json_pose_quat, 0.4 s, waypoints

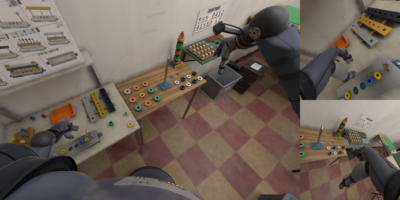R 599 -197 1188, 0 0 -100, 100 0 0, 96, tips 15 -12 123, 21 106 124, 4 106 125, -13 107 122, -28 104 102. L 275 482 867, 0 1 -100, -81 -59 0, 31, tips 14 -24 124, 24 -69 126, 7 -70 126, -10 -41 62, -22 -40 56. Base. Camera 121 13 1521, 57 10 -82, 18 -98 0
{"right": {"position": [0.599, -0.197, 1.188], "rotation": [0.000, -0.707, -0.707, 0.000], "gripper": 0.096, "thumb": [0.015, -0.012, 0.123], "index": [0.021, 0.106, 0.124], "middle": [0.004, 0.106, 0.125], "ring": [-0.013, 0.107, 0.122], "little": [-0.028, 0.104, 0.102]}, "left": {"position": [0.275, 0.482, 0.867], "rotation": [0.003, -0.891, 0.454, 0.003], "gripper": 0.031, "thumb": [0.014, -0.024, 0.124], "index": [0.024, -0.069, 0.126], "middle": [0.007, -0.070, 0.126], "ring": [-0.010, -0.041, 0.062], "little": [-0.022, -0.040, 0.056]}, "base": [0.000, 0.000, 0.000]}

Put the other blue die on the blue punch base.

{"left": {"position": [0.301, 0.624, 0.874], "rotation": [-0.005, -0.945, 0.327, -0.015], "thumb": [0.015, -0.024, 0.124], "middle": [0.006, -0.070, 0.126], "ring": [-0.010, -0.040, 0.066], "little": [-0.021, -0.040, 0.059]}}
